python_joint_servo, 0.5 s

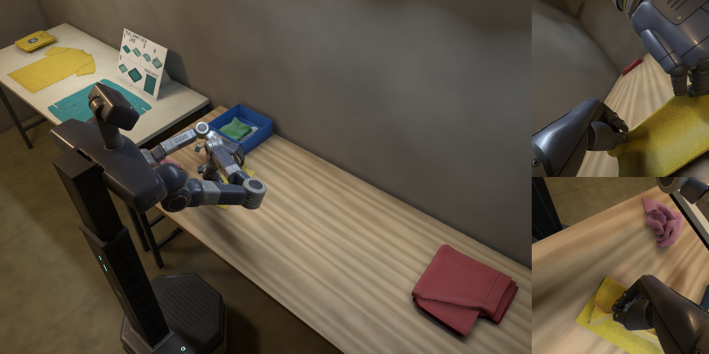R joints 22 67 -89 94 71 -84 -32, 395 -39 858, 10 -44 -89, -20 87 -46, 0, tips 12 39 125, 21 50 125, 3 51 126, -12 47 122, -27 49 110. L joints 18 38 -37 63 81 -68 -73, 559 0 857, 10 -44 -89, -20 87 -45, 0, tips 14 -40 126, 22 -55 127, 3 -51 126, -13 -47 122, -28 -49 109. Torso joints 574. Base. Camera -460 -1228 2305, 50 52 -69, 68 -73 -6
right.servo_j([0.384, 1.161, -1.552, 1.638, 1.247, -1.466, -0.557])
right.gripper.move(0.000)
right.move_thumb(0.012, 0.039, 0.125)
right.move_index(0.021, 0.050, 0.125)
right.move_middle(0.003, 0.051, 0.126)
right.move_ring(-0.012, 0.047, 0.122)
right.move_little(-0.027, 0.049, 0.110)
left.servo_j([0.317, 0.668, -0.652, 1.098, 1.422, -1.179, -1.269])
left.gripper.move(0.000)
left.move_thumb(0.014, -0.040, 0.126)
left.move_index(0.022, -0.055, 0.127)
left.move_middle(0.003, -0.051, 0.126)
left.move_ring(-0.013, -0.047, 0.122)
left.move_little(-0.028, -0.049, 0.109)
torso.move(0.574)
base.move(0.000, 0.000, 0.000)

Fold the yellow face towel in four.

right.servo_j([0.251, 1.175, -1.625, 1.557, 1.162, -1.526, -0.470])
right.move_thumb(0.019, 0.074, 0.109)
right.move_index(0.019, 0.031, 0.117)
right.move_middle(0.005, 0.041, 0.121)
left.servo_j([0.284, 0.603, -0.554, 0.957, 1.617, -1.173, -1.550])
left.move_thumb(0.019, -0.076, 0.108)
left.move_index(0.019, -0.031, 0.117)
left.move_middle(0.005, -0.041, 0.120)
left.move_ring(-0.013, -0.048, 0.122)
